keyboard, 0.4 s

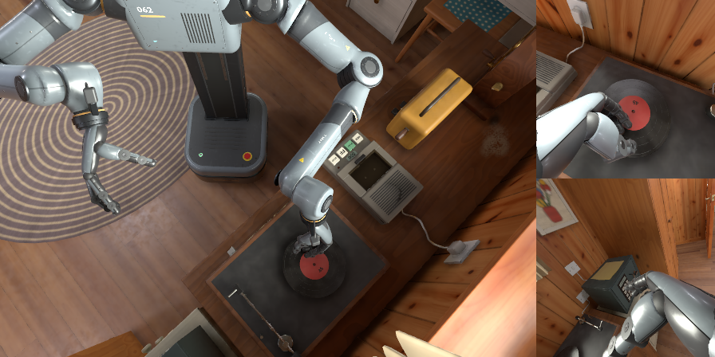R -279 671 178, 73 52 -45, -59 13 -80, 96, tips 17 -13 122, 29 106 124, 6 107 125, -18 107 121. L 94 923 62, -51 74 -43, -84 -54 6, 20, tips 17 -28 124, 25 -65 124, 6 -65 124, -14 -61 120. Camera 1060, 0 96 28, 100 0 0

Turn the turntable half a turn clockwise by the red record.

R> d1 L> d71 r14 s24 ring 0 -3 1
